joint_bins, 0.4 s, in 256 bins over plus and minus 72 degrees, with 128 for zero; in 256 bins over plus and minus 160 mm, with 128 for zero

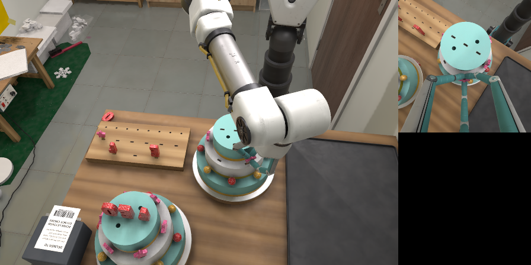R joints 101 3 -115 39 -68 103 113, 612 -34 992, -28 -23 -93, -21 96 -18, 2, tips 0 -6 198, 4 2 198, -11 5 198. Torso joints 368. Base. Camera 1036 -24 1638, -58 -19 -79, -27 96 -4

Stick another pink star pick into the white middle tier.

128 130 128 131 128 127 129 0 128 128 128 128 128 128 128 128 128 128 128 128 128
